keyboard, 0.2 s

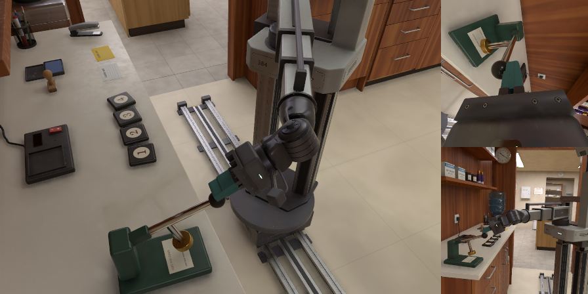R -8 532 458, -84 46 -28, -44 -89 -14, 0. Base. Camera 1647, 0 67 74, 100 0 0

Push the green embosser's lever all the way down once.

> d4 f19 w1 i2 l7
